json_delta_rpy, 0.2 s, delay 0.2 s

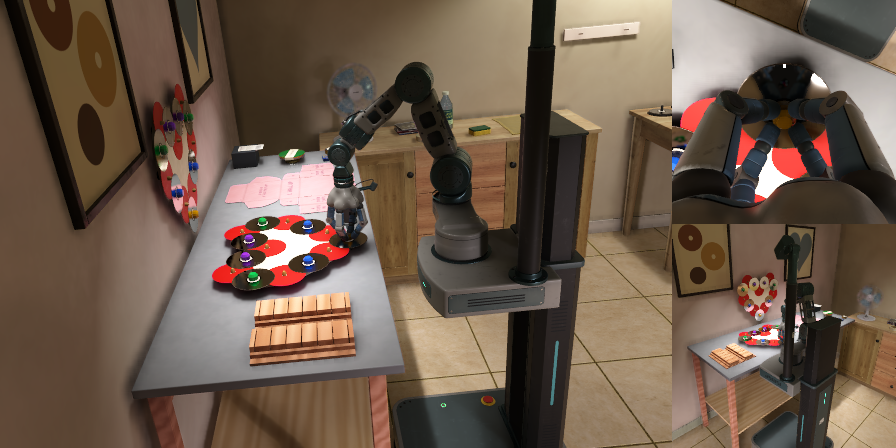R 347 -254 43, 1 0 -100, 43 90 0, 20, tips 0 -19 156, 19 0 157, 0 21 157, -20 0 157. Base. Camera 390 1329 793, -1 -91 -41, -100 5 -9

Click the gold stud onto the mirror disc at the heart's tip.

{"arm": {"position": {"x": 0.4, "y": -0.1, "z": -1.3}, "grip": 0.03, "thumb": {"thumb_x": 0.0, "thumb_y": 3.6, "thumb_z": -2.1}, "index": {"index_x": -5.3, "index_y": 0.0, "index_z": -3.2}, "middle": {"middle_x": 0.0, "middle_y": -5.1, "middle_z": -2.5}, "ring": {"ring_x": 5.6, "ring_y": 0.0, "ring_z": -3.3}}}
